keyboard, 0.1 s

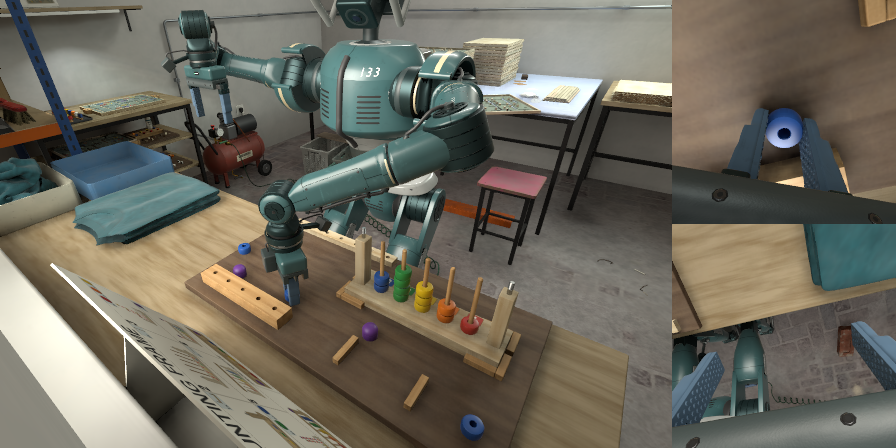R -330 248 968, 0 100 0, -79 0 61, 110. L -103 498 549, 0 100 0, 38 0 -93, 28. Base. Camera 530, -1 52 85, 100 3 0

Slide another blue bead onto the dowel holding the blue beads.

L> x5
